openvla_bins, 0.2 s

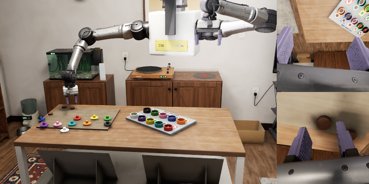R -449 62 1976, 4 95 30, -97 11 -23, 45. L 332 -238 1399, 3 95 30, -93 -8 36, 94. Base. Camera 705, -3 -95 -30

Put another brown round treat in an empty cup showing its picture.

127 137 136 128 128 128 121 128 128 128 128 128 128 255 128 128 128
